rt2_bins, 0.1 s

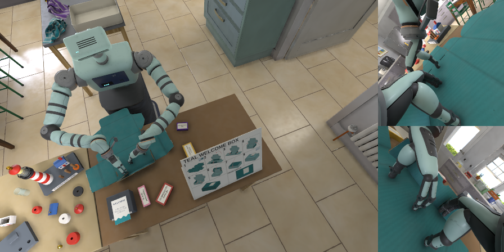R 628 -68 802, 13 5 -99, 92 37 14, 58, tips 13 4 105, 18 74 105, 3 75 106. L 595 26 794, 2 -2 -100, -25 97 -2, 75, tips 13 4 105, 17 -83 106, 4 -84 105. Base. Camera 1029 251 1878, -44 10 -89, 29 96 -4

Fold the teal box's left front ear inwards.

0 128 128 128 128 128 128 71 128 128 128 128 128 128 128 128 128 128 128 128 128 128 128 9 128 128 128 128 128 128 128 128 128 128 128 128
